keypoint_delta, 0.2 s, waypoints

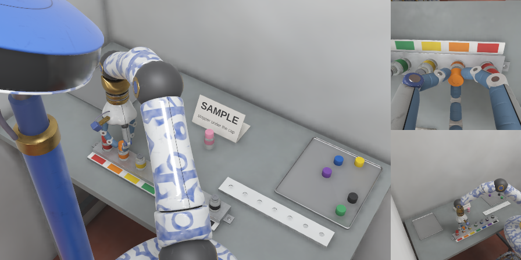R -208 1057 963, -1 99 -15, -44 13 89, 20, tips 0 -17 146, 15 9 146, -16 9 146. Base. Camera 1134, 0 72 69, 100 0 0

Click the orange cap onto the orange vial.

R489499481513507547527499521t500512494i484492491m515490492 B500500500
